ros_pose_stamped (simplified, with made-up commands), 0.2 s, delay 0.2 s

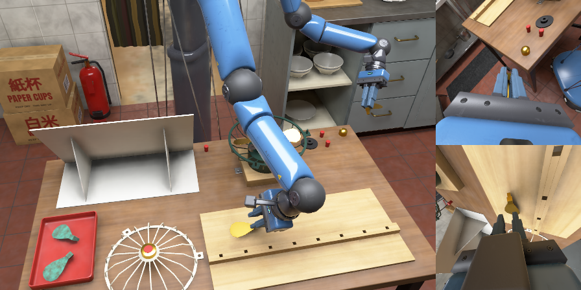R 378 -510 74, -54 12 -84, 55 -70 -45, 19. L 524 130 78, 11 -81 -57, -85 22 -48, 11. Base. Camera 594 -1112 901, -35 66 -67, 88 47 -1
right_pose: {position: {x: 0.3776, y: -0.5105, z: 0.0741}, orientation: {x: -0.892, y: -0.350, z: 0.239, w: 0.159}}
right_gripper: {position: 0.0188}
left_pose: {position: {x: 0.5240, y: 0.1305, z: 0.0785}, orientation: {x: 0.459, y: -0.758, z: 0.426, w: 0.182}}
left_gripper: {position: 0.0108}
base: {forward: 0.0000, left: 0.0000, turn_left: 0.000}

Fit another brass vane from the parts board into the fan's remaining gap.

right_pose: {position: {x: 0.3789, y: -0.5103, z: 0.0728}, orientation: {x: -0.892, y: -0.350, z: 0.239, w: 0.159}}
left_pose: {position: {x: 0.5242, y: 0.1305, z: 0.0785}, orientation: {x: 0.459, y: -0.758, z: 0.426, w: 0.182}}
left_gripper: {position: 0.0005}
base: {forward: 0.0001, left: 0.0000, turn_left: 0.000}
